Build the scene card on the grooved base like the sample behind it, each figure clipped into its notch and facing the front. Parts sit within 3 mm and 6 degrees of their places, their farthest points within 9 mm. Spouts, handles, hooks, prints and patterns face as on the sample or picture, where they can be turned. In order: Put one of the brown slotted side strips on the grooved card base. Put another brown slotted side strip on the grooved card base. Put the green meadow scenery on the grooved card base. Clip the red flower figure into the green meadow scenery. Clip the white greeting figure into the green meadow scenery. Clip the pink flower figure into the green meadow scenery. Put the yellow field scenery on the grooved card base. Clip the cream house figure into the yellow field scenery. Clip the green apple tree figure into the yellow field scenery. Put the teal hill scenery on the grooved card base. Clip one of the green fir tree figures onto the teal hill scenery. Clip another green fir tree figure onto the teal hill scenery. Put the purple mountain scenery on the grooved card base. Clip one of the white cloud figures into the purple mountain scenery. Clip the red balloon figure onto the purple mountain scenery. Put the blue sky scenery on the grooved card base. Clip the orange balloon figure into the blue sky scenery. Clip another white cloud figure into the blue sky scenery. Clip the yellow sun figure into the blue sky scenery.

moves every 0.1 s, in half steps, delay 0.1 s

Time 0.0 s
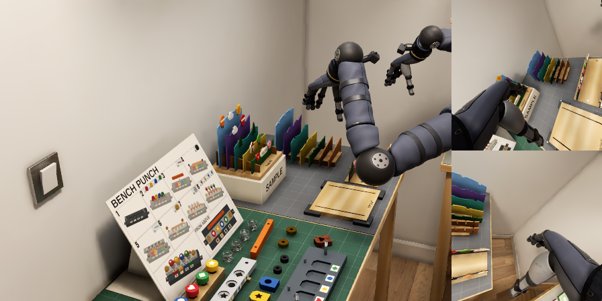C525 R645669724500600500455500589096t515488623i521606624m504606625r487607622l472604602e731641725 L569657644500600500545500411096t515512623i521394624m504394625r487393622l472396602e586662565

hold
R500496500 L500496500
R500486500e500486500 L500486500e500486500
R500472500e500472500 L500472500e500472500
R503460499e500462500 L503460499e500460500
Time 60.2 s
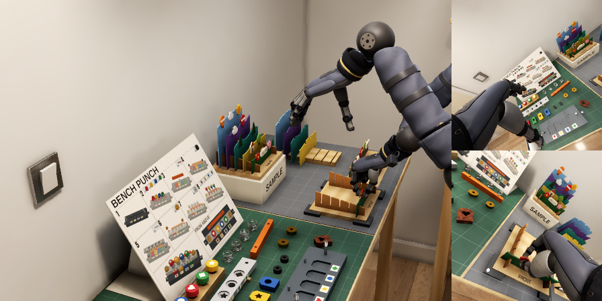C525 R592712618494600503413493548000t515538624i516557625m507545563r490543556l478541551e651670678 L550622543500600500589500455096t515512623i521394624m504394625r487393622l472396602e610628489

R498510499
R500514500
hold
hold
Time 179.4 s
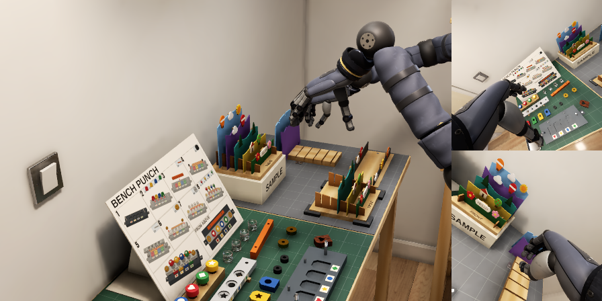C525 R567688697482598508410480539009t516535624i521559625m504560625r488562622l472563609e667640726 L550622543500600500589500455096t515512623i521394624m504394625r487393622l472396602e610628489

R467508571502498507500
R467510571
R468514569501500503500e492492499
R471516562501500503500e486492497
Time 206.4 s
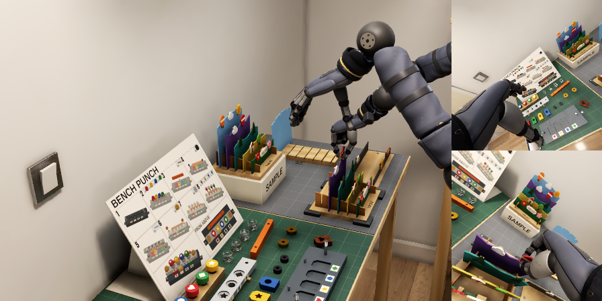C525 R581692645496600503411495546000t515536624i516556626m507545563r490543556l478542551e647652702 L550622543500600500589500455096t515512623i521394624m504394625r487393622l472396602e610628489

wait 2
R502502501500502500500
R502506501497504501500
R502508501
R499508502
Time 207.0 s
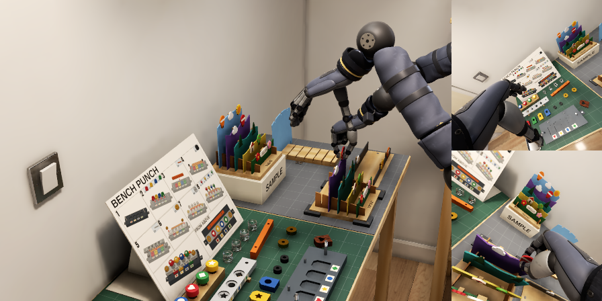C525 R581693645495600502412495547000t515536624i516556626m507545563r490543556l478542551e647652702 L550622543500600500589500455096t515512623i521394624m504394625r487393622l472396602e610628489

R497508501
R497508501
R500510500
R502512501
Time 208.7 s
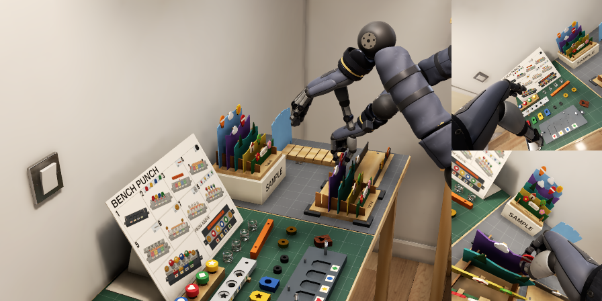C525 R581699645494600502412494547000t515537624i517555625m507545563r490543556l478542551e649655701 L550622543500600500589500455096t515512623i521394624m504394625r487393622l472396602e610629489

R502508501t502510497i501489496
R502504501t500503499i500496499e495494503
R500502500t500499500i500501500e496494501
R500502500t500498500i500502500
R502492501t500497500i500503500
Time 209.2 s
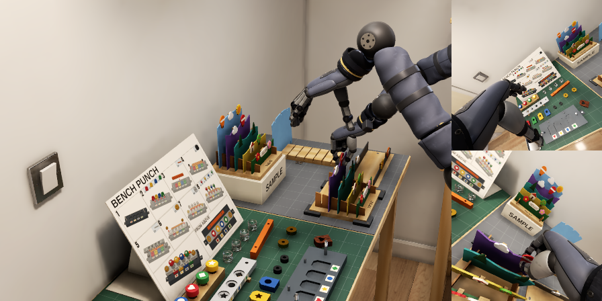C525 R581698645495600502412495547000t515536624i517556626m507545563r490543556l478542551e649654702 L550622543500600500589500455096t515512623i521394624m504394625r487393622l472396602e610628489

R502476501t500496500i500504500
R500460500t500496500i499506499m500498503r500498504l500499502
R500452500i499505500m500499503r500499503l501498505
R500458500i499503500m500499507r500498506l500499503
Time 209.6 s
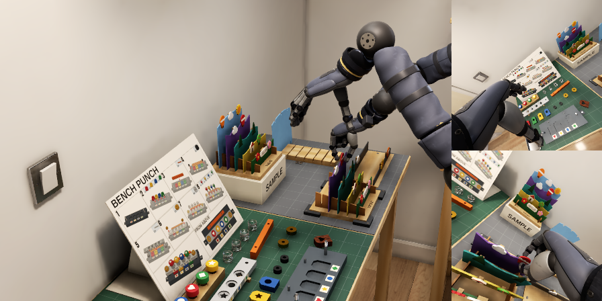C525 R581694645495600501412495547006t515531624i517561625m507544564r490542557l478541552e648653702 L550622543500600500589500455096t515512623i521394624m504394625r487393622l472396602e610628489

R500472500i499501500m500501505r500500504l500500502
R500484500t500499501m500500503r500500504l500500502
Rm500500502r500500502
Rm499500502r500500502l501500502
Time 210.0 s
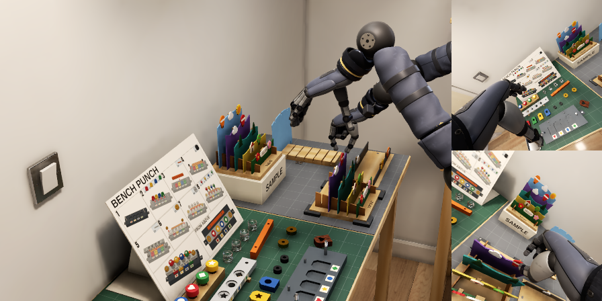C525 R581687645495600501412495547009t515530624i515565625m507544570r490541563l478540556e646651702 L550622543500600500589500455096t515512623i521394624m504394625r487393622l472396602e610628489

Rm499500502r500500502l501500502
R500500500m500500502
Rt500496501i500506502m500500505r500499502l500499501
Rt500483502i501517503m499502521r500497512l501498505
Rt500469501i500531500m498522543r499506537l501500527
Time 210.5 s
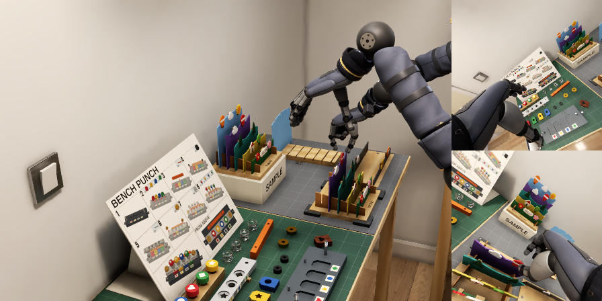C525 R581687645495600502412495547014t515527625i515569627m506543576r490540567l478539559e646651702 L550622543500600500589500455096t515512623i521394624m504394625r487393622l472396602e610628489

Rt500466497i503530497m498555545r497542553l497524546
Rt500476496i502521496m499552528r498566539l492559538
Ri502511497m500533507r499556515l493561514
Ri503504499m500517500r501523500l497535497
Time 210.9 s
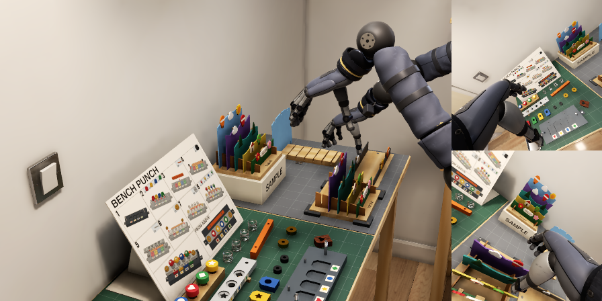C525 R581687645495600502412495547093t515491624i518603625m504595626r487591624l473580610e646651702 L550622543500600500589500455096t515512623i521394624m504394625r487393622l472396602e610628489

Rr500509498l500512495
R499498502t500508501i502493501m500495499r500499499l500497501
R497490508t500516501i501484501m500489499r500490499l500491504e496488507
R494480517t500515501i501485501m500488500r500488500l500493503
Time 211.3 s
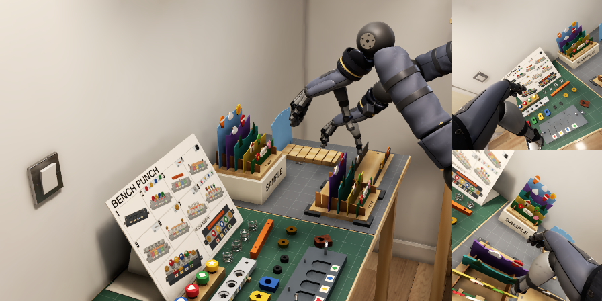C525 R581687645495600502412495547091t515494624i521600625m504600625r488603622l472598606e646650702 L550622543500600500589500455096t515512623i521394624m504394625r487393622l472396602e610628489

R485474537t500512500i500487500m500487500r500488500l501492503
R474474557502498501500t500512500i500488500m500488500r500488500l501487501
R469480572501496503500t500513500i500488500m500488500r500488500l500486501
R467484580501496503500t500511500i500488500m500488500r500488500l500489500
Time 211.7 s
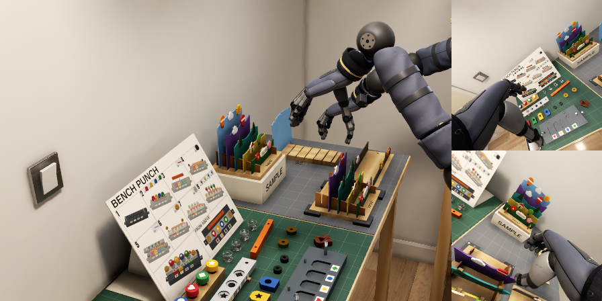C525 R578682653495600502412494547060t515509625i521583625m504586625r488588622l473586610e647646707 L550622543500600500589500455096t515512623i521394624m504394625r487393622l472396602e610628489

R466488581501498503500t500509500i500488500m500488500r500488500l500489500e525474540
R464492581501498503500t500509500i500488500m500488500r500488500l500489500
R464494583501496503500t500509500i500489500m500488500r500488500l500489500
R464496581501496503500t500510500i500495500m500493500r500490500l500495500
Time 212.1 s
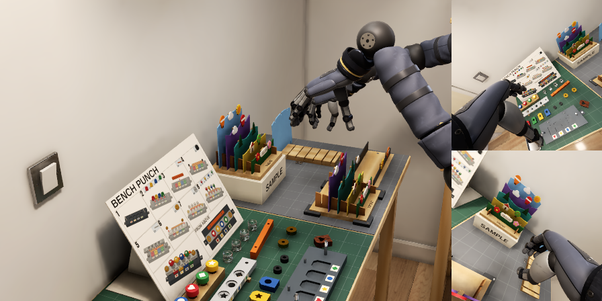C525 R569679673493600503411492544028t515524625i521566626m504568625r488570622l472568609e652641716 L550622543500600500589500455096t515512623i521394624m504394625r487393622l472396602e610628489

R464498583501498503500t500504500i500497500m500495500r500495500l500497500
R466500583501498503500t500504500m500497500r500497500
R466500583501496503500t500503499i500497499m500499500e513484517
R464502581501496504500t500503500i500499500m500499500e508484513
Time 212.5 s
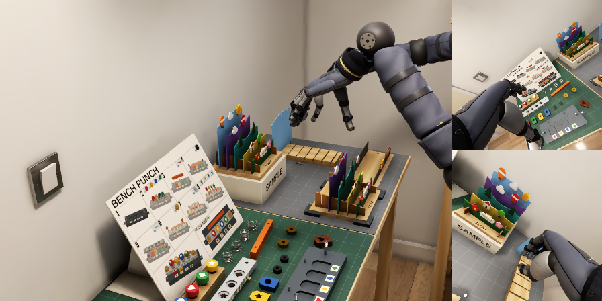C525 R561679691492600504410491542015t515531625i521561626m504561625r488562622l472564609e656638720 L550622543500600500589500455096t515512623i521394624m504394625r487393622l472396602e610629489

R464504581t500501500e503484509
R464506583503498503500
R462508580
R463510578501498503500
